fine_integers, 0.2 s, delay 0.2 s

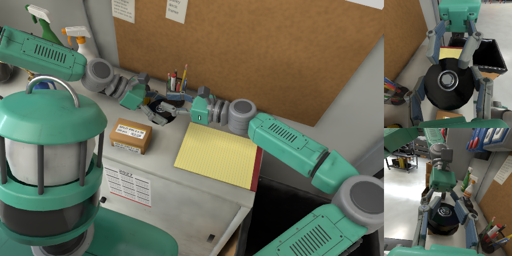R 480 -39 1265, 5 98 -17, 100 -5 -1, 31. L 482 -29 1216, 19 -83 -52, -95 -29 12, 86. Base. Camera -45 -204 1863, 60 9 -79, 29 -95 11
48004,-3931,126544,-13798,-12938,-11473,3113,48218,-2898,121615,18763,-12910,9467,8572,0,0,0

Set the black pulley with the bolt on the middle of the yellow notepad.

47748,-9023,132858,-13797,-12974,-11469,3112,48425,-3745,121329,18716,-13200,9375,7198,3,14,2
